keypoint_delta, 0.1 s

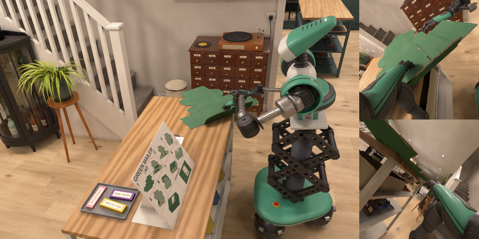R 359 1185 2011, -68 71 -19, -68 -71 -18, 96, tips 15 -36 106, 21 129 107, 4 130 109, -12 131 104, -30 124 84. L 292 1079 1667, 2 100 -6, 37 -6 -93, 96, tips 15 35 107, 21 -129 108, 4 -130 108, -13 -130 105, -30 -124 85. Base. Camera 1884, -4 55 84, 100 6 0

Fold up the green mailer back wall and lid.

R482530488470485488495465488t500500501i500500501m500499500r500500500l500501499 L497510504506493489507506488t500500500i500500500m500503504r500500500l500499499 B500500500
